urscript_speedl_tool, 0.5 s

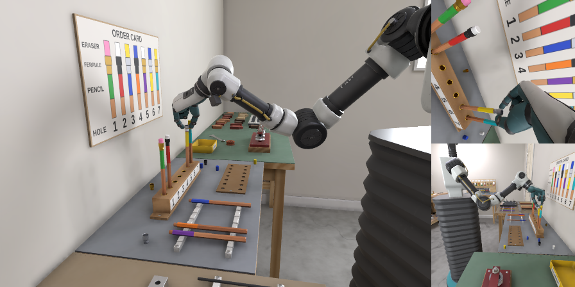R -98 178 899, -4 84 53, -100 0 -8, 5, tips 14 31 125, 16 60 125, 6 44 71, -10 40 63, -21 39 57. Base. Camera 1254, 0 26 97, 100 1 0

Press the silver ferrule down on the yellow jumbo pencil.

speedl(in_tool([-0.018, 0.000, -0.023, 0.00, 0.30, 0.00]), a=5)
rq_move(233)
set_thumb([0.000, 0.000, 0.000])
set_index([-0.001, 0.002, 0.000])
set_middle([0.000, 0.000, 0.006])
set_ring([0.000, 0.000, 0.003])
set_little([0.000, 0.000, 0.002])
set_base([0.000, 0.000, 0.000])
